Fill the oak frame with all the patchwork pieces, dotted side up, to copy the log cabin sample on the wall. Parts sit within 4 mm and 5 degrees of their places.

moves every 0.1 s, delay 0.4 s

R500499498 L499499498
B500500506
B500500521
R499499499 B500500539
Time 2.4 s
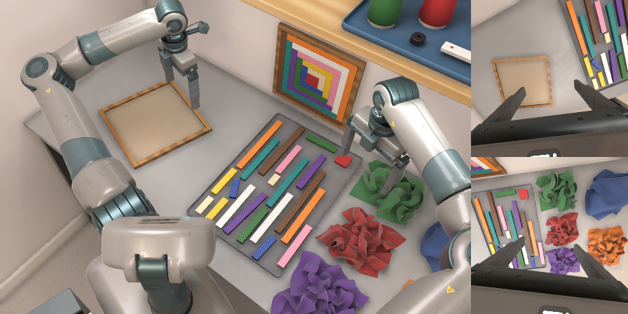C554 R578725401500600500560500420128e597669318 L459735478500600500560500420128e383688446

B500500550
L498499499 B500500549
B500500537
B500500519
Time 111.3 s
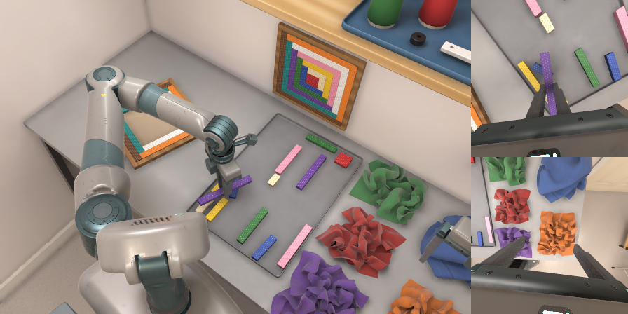C554 R613725333500600500572500430128e622680251 L488778424502600500544499410020e408708456

L440499551501533499500
L440499551501533499500
L441499551501532499500
L441499551501532499500
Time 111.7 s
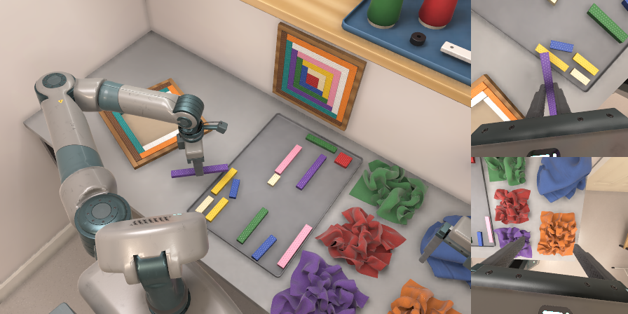C554 R613725333500600500572500430128e622680251 L468778441503600500508499400020e381704446

L440499551500532500500
L440499551500533500500
L441499550500532500500
L444503547501531499500
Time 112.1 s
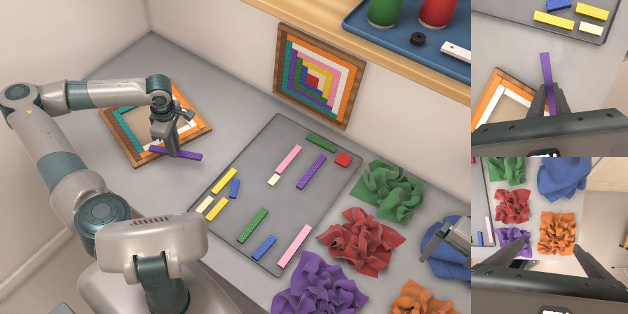C554 R613725333500600500572500430128e622680251 L447778458505600498470500405020e363702435

L449507542501528499500
L460510533501522500500
L473511523501515500500
L486508512501508501500
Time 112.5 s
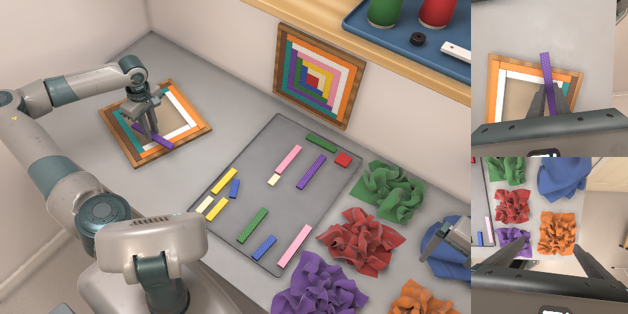C554 R613725333500600500572500430128e622680251 L427778476505600495437499422020e356701428

hold
hold
hold
hold
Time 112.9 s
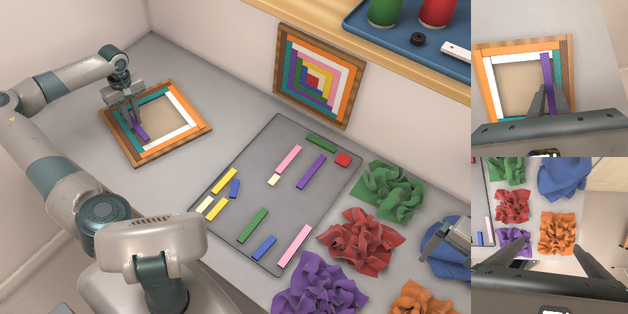C554 R613725333500600500572500430128e622680251 L412781488505600494418500442020e355701427

hold
L501499498
L502498498
hold
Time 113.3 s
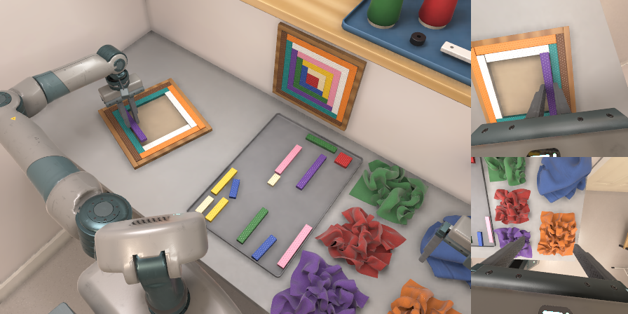C554 R613725333500600500572500430128e622680251 L411782490504600494417500445020e356701428

hold
hold
hold
hold
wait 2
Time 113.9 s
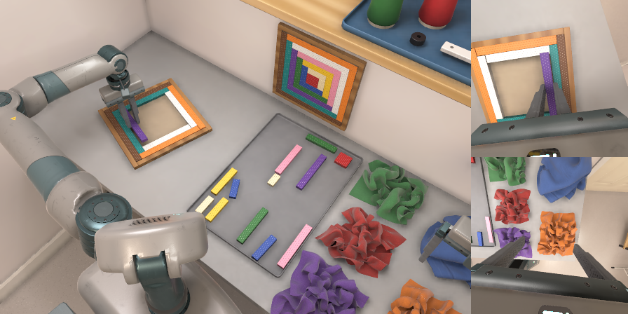C554 R613725333500600500572500430128e622680251 L411782490504600494417500445020e356701428

hold
hold
hold
L499499499
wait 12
L500506499500501500500
L500512499
L499512500
L498507501
L498502501501500500500
L499500500502500501500
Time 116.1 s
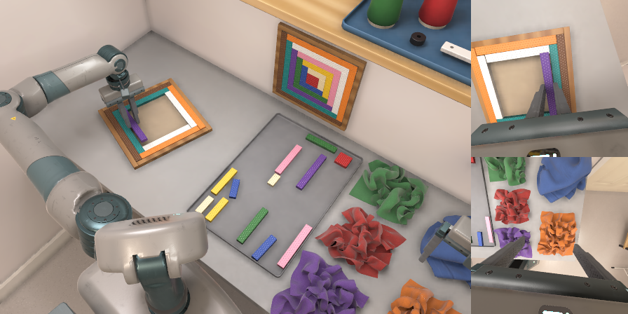C554 R613725333500600500572500430128e622680251 L411783490504600494417500445020e356701428

L500501499504500502500
L500503499505500503500
L499503497505500503500
L498501496
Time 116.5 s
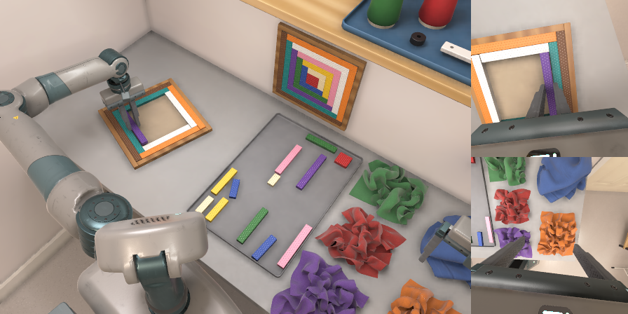C554 R613725333500600500572500430128e622680251 L411786490504600494416500445020e356701428

hold
hold
hold
L499499498499500500510
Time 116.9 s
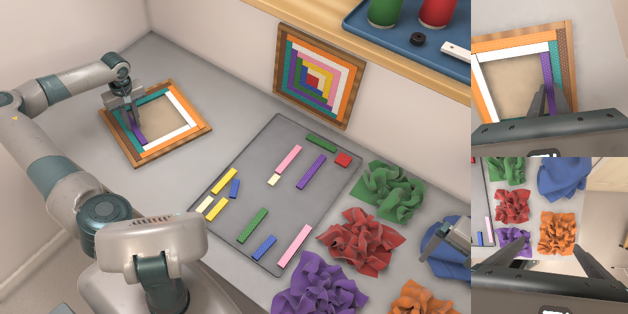C554 R613725333500600500572500430128e622680251 L411787490501600498416500445020e356701428

hold
hold
hold
L500497500
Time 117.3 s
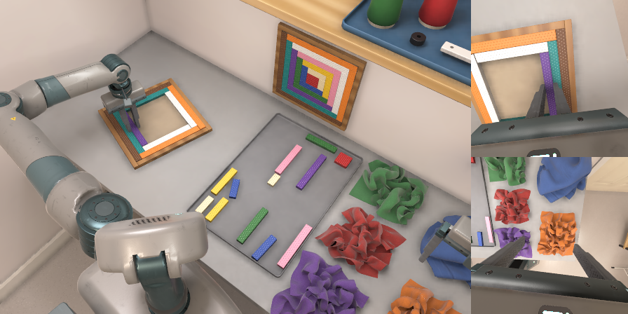C554 R613725333500600500572500430128e622680251 L410788490500600500416500445020e355701427

L500489499
L502480499
L509477496501496500500
L520480493501491500500
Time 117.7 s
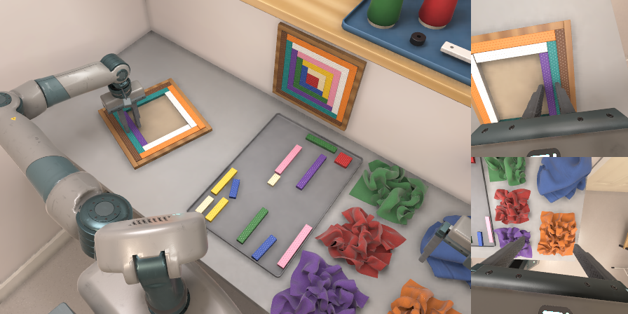C554 R613725333500600500572500430128e622680251 L410788489500600499416500445030e355701427

L538485487500484500500
L554489482500478500500
L568493478500474500500
L574495476500472500500
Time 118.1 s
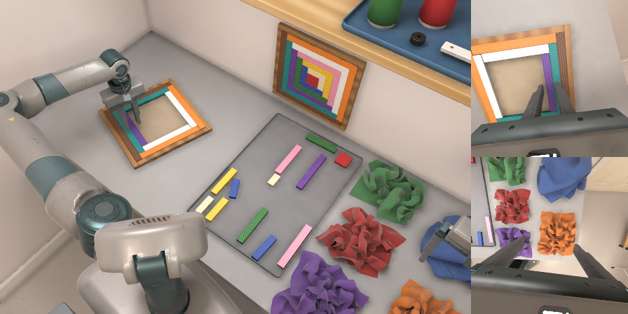C554 R613725333500600500572500430128e622680251 L412782489500600500418500443030e355701427

L576497475499472500500e542506534
L576498475499472500500e547504535
L577498475500472500500e552503534
L577498475500472500500e556503533
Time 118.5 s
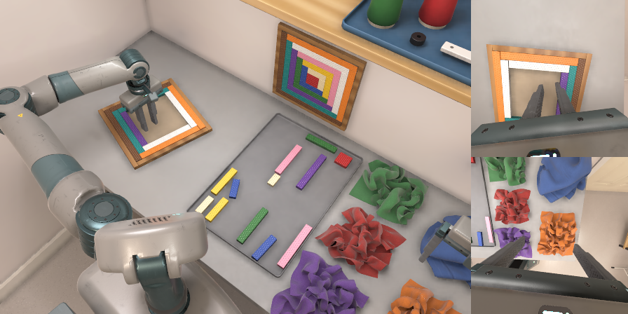C554 R613725333500600500572500430128e622680251 L430779484500600501434501424030e360702432

L577498475500472500500
L577499475500471499500
L576499475500471499500
L577499475500471499500
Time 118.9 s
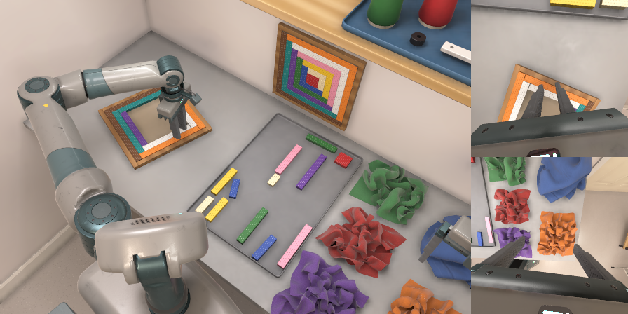C554 R613725333500600500572500430128e622680251 L456779476500600500462500407030e375703443

L577499476500472499500e573504519
L577499475500472500500e575504515
L576498475500472500500e577501511
L576498475500472499500
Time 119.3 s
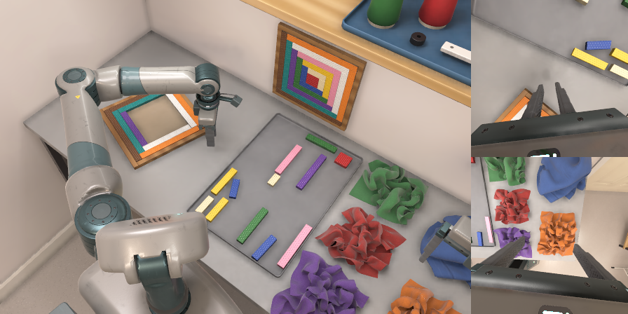C554 R613725333500600500572500430128e622680251 L482779468500600500495500400030e395705453

L576499476500472499500
L577498476500472499500
L577499476500472499500
L576500475500472499500
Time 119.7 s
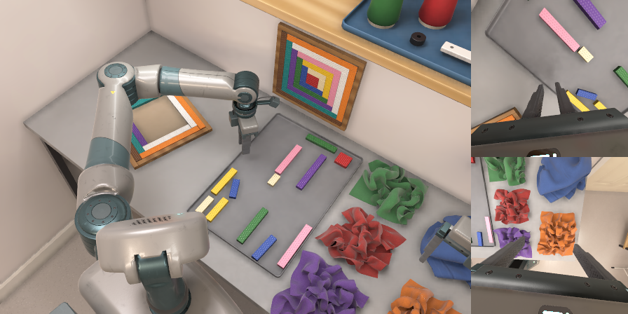C554 R613725333500600500572500430128e622680251 L508779460499600500528500404030e420706458

L571502477500473499500
L564505479501476499500e566504480
L549508484501481499500e552505482
L534509489501487499500e536503486
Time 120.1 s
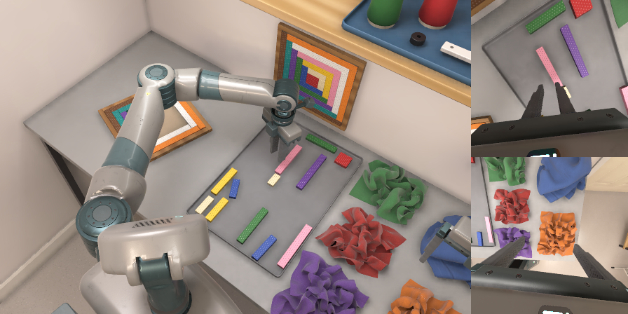C554 R613725333500600500572500430128e621681251 L534778452499600500557500418030e446708458

L517508495e520504492
L507503498e510504496
hold
L499499500
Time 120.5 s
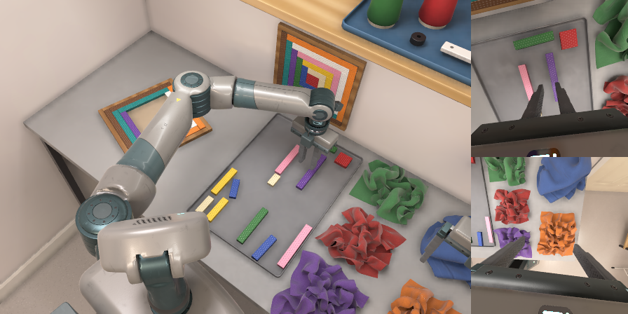C554 R613725333500600500572500430128e621680251 L555780445499600500577500436030e469709452

hold
hold
hold
hold
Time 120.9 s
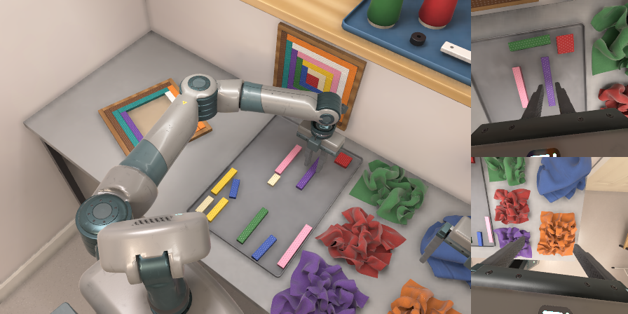C554 R613725332500600500572500430128e621680251 L559782444500600500580500439030e473710450

L498499501
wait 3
L498509500
L498518501
L498521501
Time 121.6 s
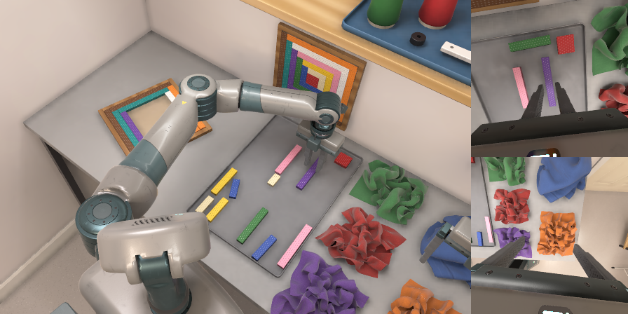C554 R613725332500600500572500430128e621680251 L558782445500600500579500439030e473710451

L499516500
L499509500
hold
L499500500
hold
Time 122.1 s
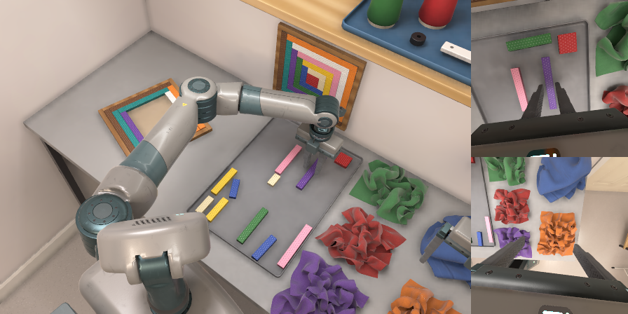C554 R613725332500600500572500430128e621680251 L558787445500600500579500439030e473713450

hold
L499499500500500500469
hold
hold
hold
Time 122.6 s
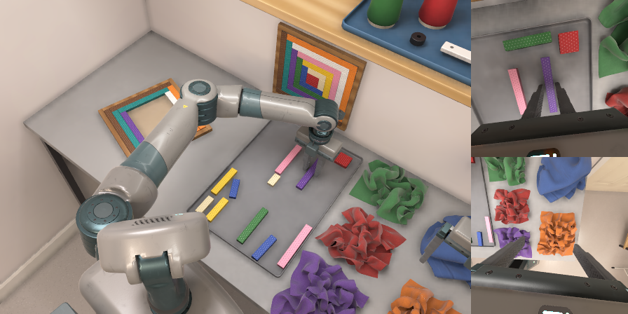C554 R613725332500600500572500430128e621680251 L558789445500600500579500439030e473714450

L499493499
L499481499
L494473502
L486473507500501500500
L471479514500502500500e474487511
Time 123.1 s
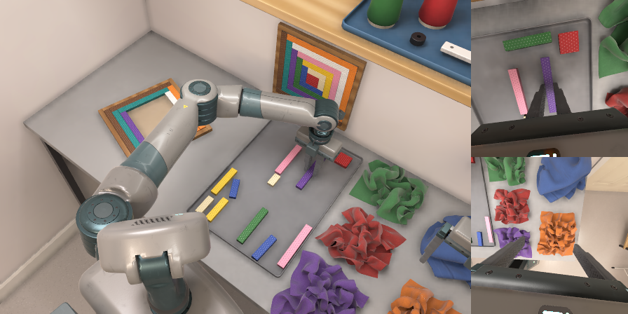C554 R613725332500600500572500430128e621680251 L558789445500600500579500439020e473714450

L455484523500503500500e458489515
L441489530500504499500e441492518
L431493535500505499500e432495517
L427496537500505499500
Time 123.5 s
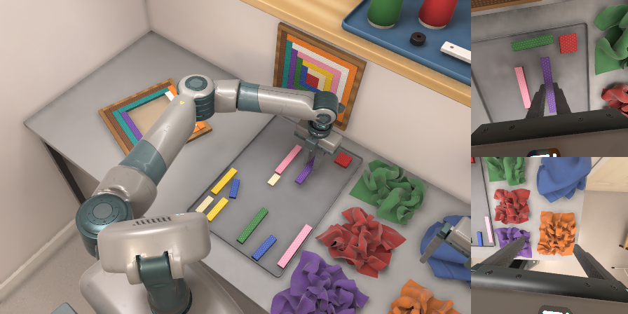C554 R613725332500600500572500430128e622680251 L556781446500600500579500439020e472711451

L426497538501505500500
L426498538501505500500
L426499537501505500500
L426499537501505500500e434497497
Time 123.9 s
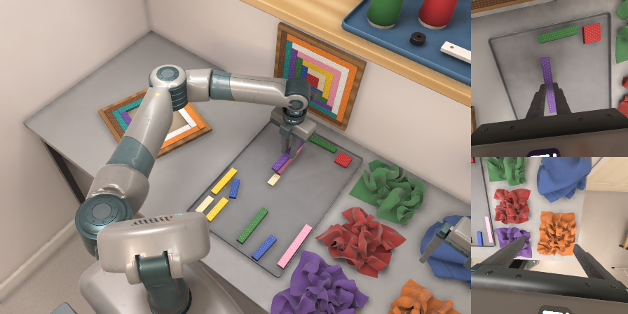C554 R613725332500600500572500430128e622680251 L537778456502600501576499435020e454707457

L427499537501505500500e438495494
L427500537501505500500
L427500537501505500500
L427499537501505500500
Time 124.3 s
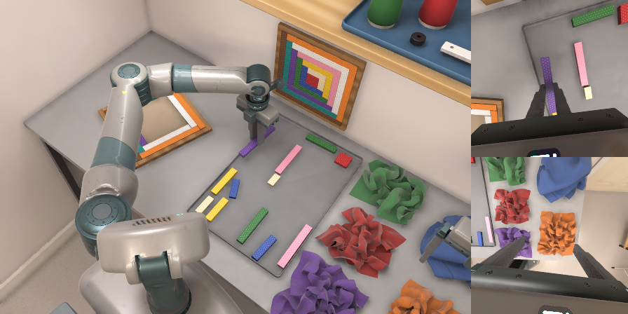C554 R613725333500600500572500430128e621680251 L512778469503600502572499431020e428707459

L427499537501505499500
L427499538501505499500
L427499537501505499500e455495482
L427499537501505500500
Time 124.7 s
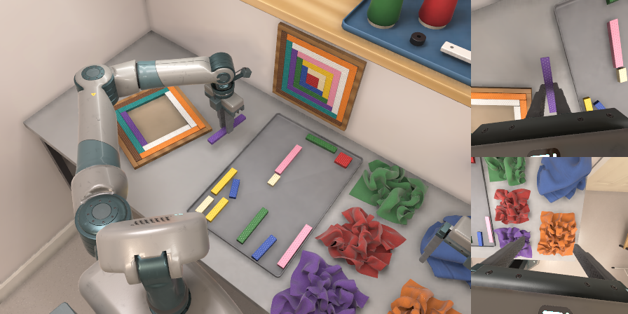C554 R613725333500600500572500430128e622680251 L491778480503600502568500427020e406706456

L427499537501505500500
L427498537501505500500
L427499537501505499500
L430501536502504499500
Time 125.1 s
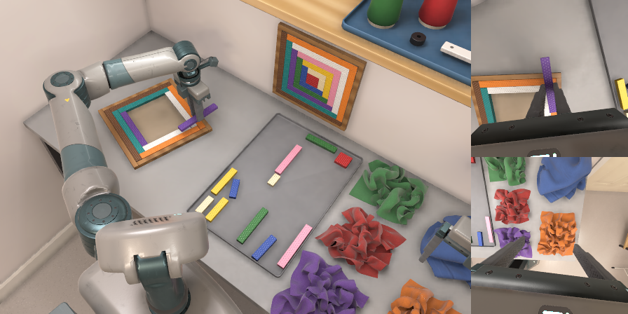C554 R613725333500600500572500430128e621680251 L463778495505600503563499422020e388705450

L434505533502504499500
L445508527502503500500
L459511520501503500500
L475509513
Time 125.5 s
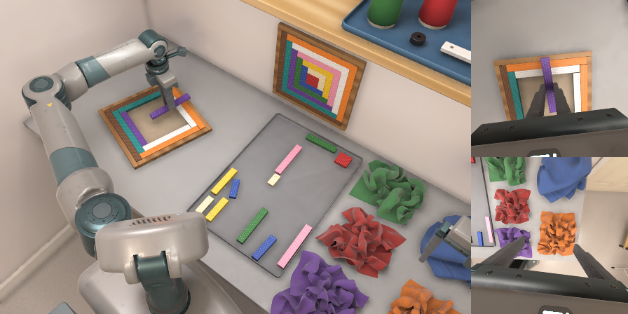C554 R613725333500600500572500430128e622680251 L438778508506600503558499419020e377704444

L488506506
hold
L499499499
hold
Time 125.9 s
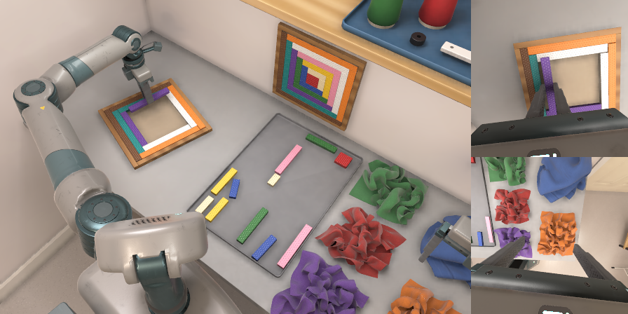C554 R613725333500600500572500430128e622680251 L420781517507600503555499416020e372704441

hold
hold
hold
L501498498
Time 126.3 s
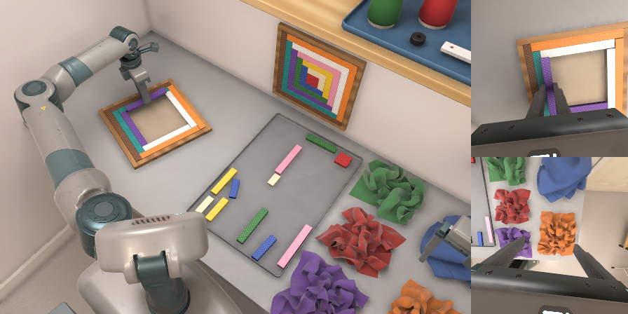C554 R613725333500600500572500430128e622680251 L418783518507600504555499416020e372705441

L502497497
hold
hold
hold
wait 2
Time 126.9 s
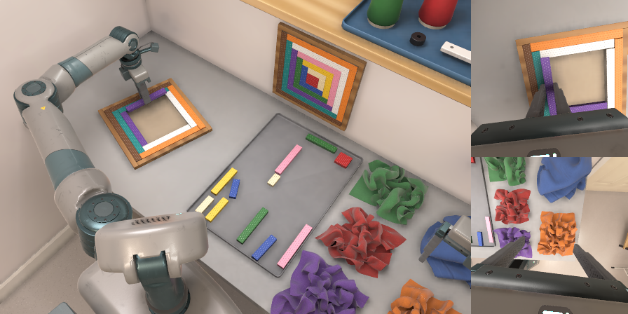C554 R613725333500600500572500430128e622680251 L419782518507600504555499416020e372705441

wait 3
L500506498
L500513498
L498513497
L497507497
L497501497500500501500
L499500498499500502500
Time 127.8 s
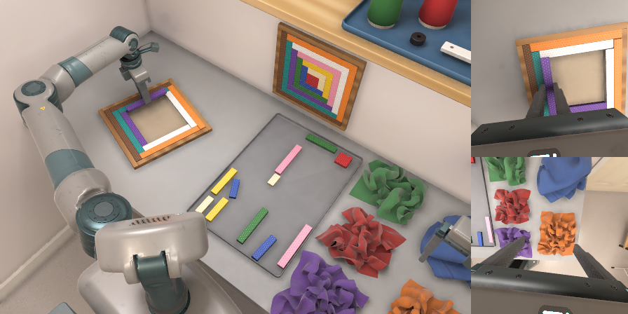C554 R613725333500600500572500430128e622680251 L419783518507600504555499416020e372705441

L500502499498500505500
L500503499496500507500e517500510
L500502501
L499500502
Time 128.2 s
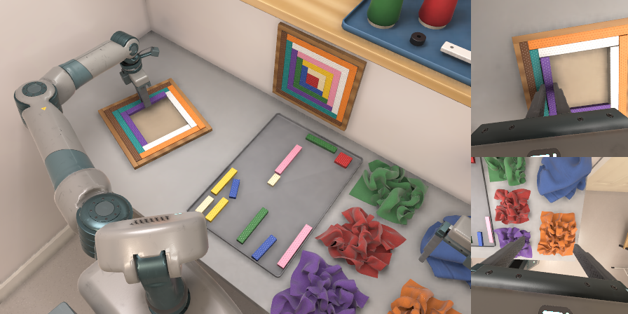C554 R613725333500600500572500430128e622680251 L418786517507600504555499416020e372706441

L499499502
hold
hold
hold
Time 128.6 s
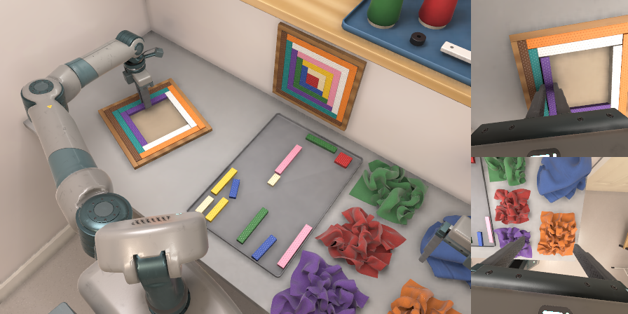C554 R613725333500600500572500430128e622680251 L418787517502600501555500416020e376706444

L500499499500500500510
hold
hold
hold
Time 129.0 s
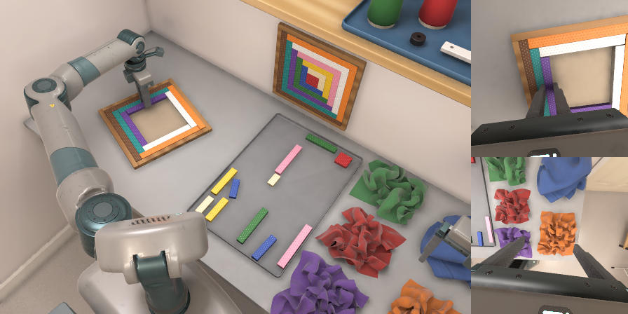C554 R613725333500600500572500430128e622680251 L418788518500600500555500416020e377706444

L500497499
L500489499
L501480498
L506477492500499500500
L514479483
L526485469500497500500
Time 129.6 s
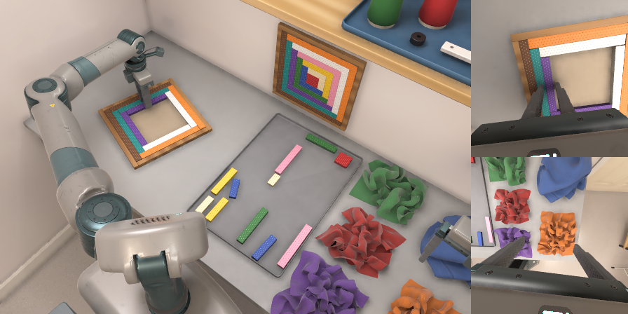C554 R613725333500600500572500430128e622680251 L418788518500600500555500416030e377706444

L538489456500497500500
L547492445500496500500
L552495440500496500500
L554497438500496500500
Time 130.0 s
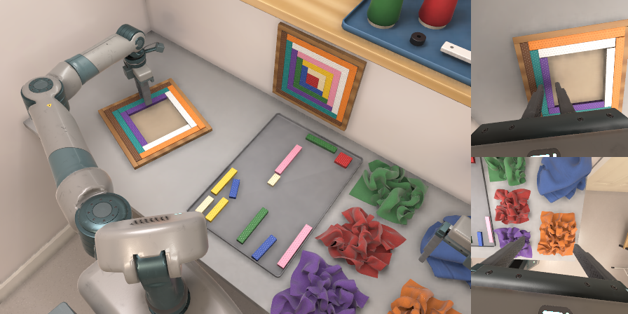C554 R613725333500600500572500430128e622680251 L419782517500600500555500417030e376704443

L554499437499496500500
L554499437499496499500e514500509
L554499437499495499500e519500512
L555499437499495499500e526501515
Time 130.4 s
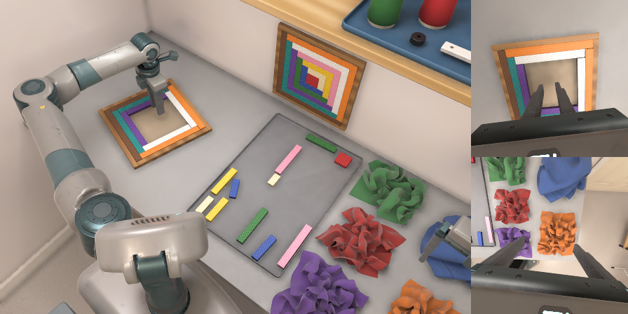C554 R613725333500600500572500430128e622680251 L434779500500600501559501419030e372704441

L555499437499496500500e532503518
L555499437498496500500e538503520
L554499437499496500500
L554499438499496499500
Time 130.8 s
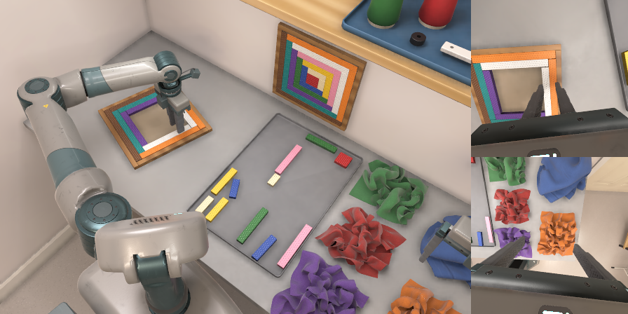C554 R613725333500600500572500430128e622680251 L452779480500600501563501422030e375704443

L554499438499496499500
L554500438499496499500
L554500438499496500500e570508518
L554500438499496500500e575507515
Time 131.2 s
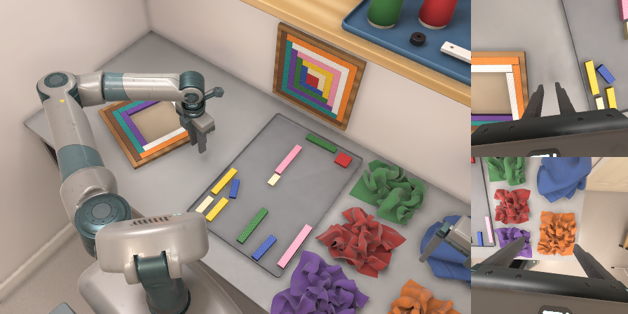C554 R613725333500600500572500430128e622680251 L468779462499600501566501425030e386705449

L554499438499496500500e580506511
L553499438499496499500e581505506
L553499438500496499500
L553499438500495499500
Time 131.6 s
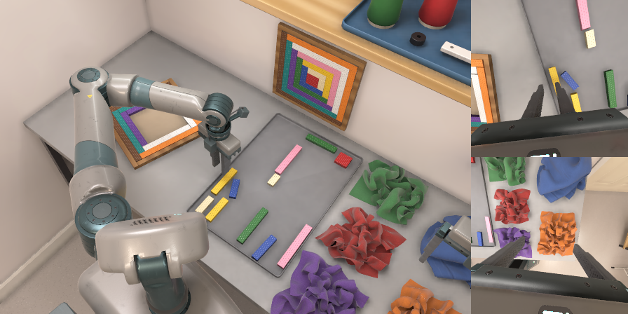C554 R613725333500600500572500430128e622680251 L489779439500600501570501429030e406707456

L553499438500496499500
L553499438499496499500
L553500439499496500500
L550502443499496500500
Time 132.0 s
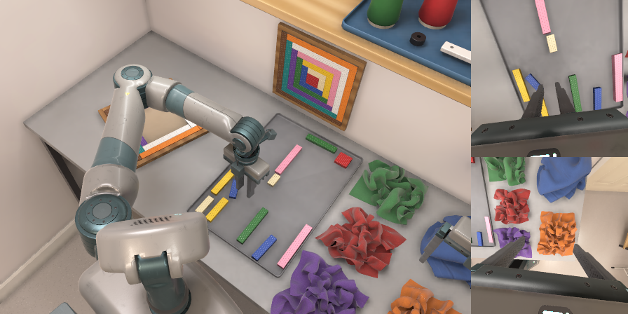C554 R613725333500600500572500430128e622680251 L507779418499600500574501432030e433709459

L545505448500496499500e567508472
L534508460500497499500e550506476
L523509472
L512507485
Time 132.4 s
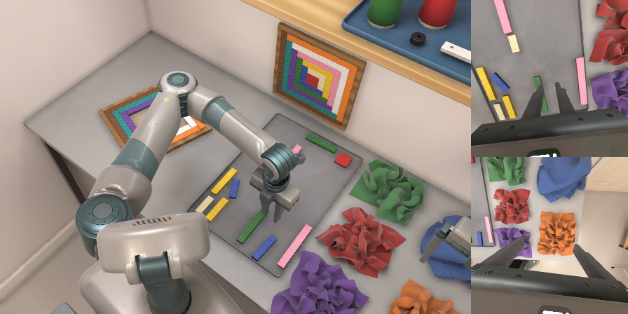C554 R613725332500600500572500430128e622680251 L526779398499600500577501436030e463712454

hold
hold
hold
hold
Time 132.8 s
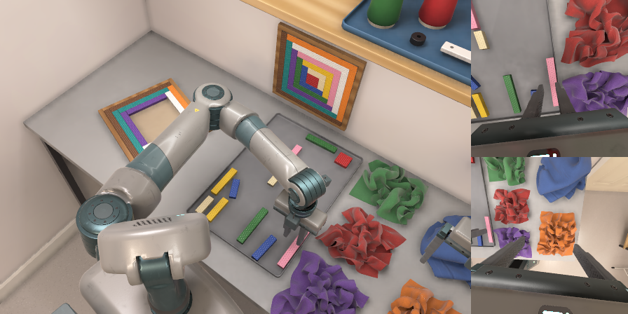C554 R613725332500600500572500430128e622680251 L538781383499600501579501439030e483714445

hold
hold
L498500500
L497500501
hold
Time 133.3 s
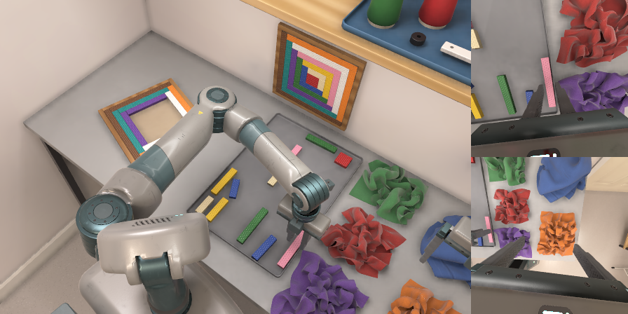C554 R613725332500600500572500430128e621680251 L541782381500600500580501439030e485715444

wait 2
L499508501
L499516501
L498519501
L498515500
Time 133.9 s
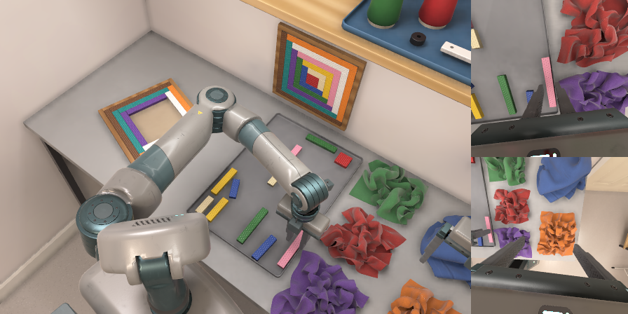C554 R613725332500600500572500430128e621680251 L540783381500600500580500439030e484715445

hold
L499503499
hold
L499500500
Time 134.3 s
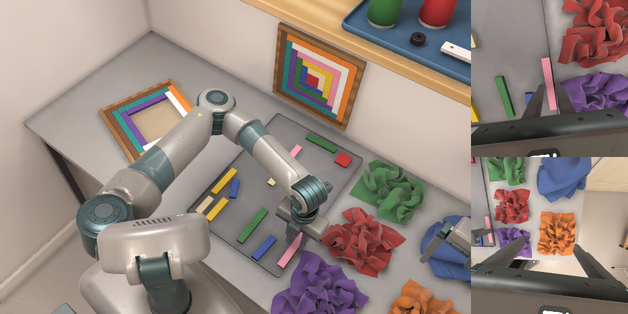C554 R613725332500600500572500430128e621680251 L540786381500600500580501439030e484717444

L499500500
hold
L499500500500500500469
hold
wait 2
